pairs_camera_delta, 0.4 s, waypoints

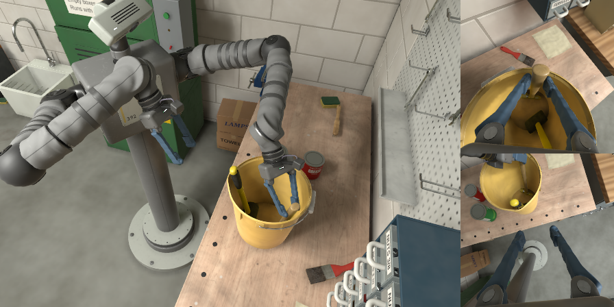R -135 -8 876, 39 74 56, -42 68 -60, 58. L 178 166 915, 30 92 25, -86 38 -35, 28. Camera 1045, 1 -66 -75

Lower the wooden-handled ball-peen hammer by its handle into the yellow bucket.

R: position x=+0 y=+0 z=+0 | L: position x=+0 y=+0 z=+0 rotation rx=+0.0 ry=+0.0 rz=+0.0 grip=+27
